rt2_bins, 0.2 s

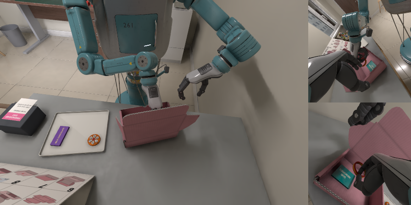R 516 3 828, -1 -1 -100, 100 0 -1, 0, tips 17 37 106, 19 52 108, 6 44 63. L 531 140 936, 7 -2 -100, 8 100 -1, 52, tips 16 -14 124, 21 -81 126, 4 -80 125. Base. Camera 854 -110 1333, -61 19 -77, 24 97 5

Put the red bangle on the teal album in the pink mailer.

0 131 138 123 128 128 128 255 128 128 128 128 128 128 128 128 128 128 128 128 128 128 128 117 128 128 128 128 128 128 128 128 128 128 128 128
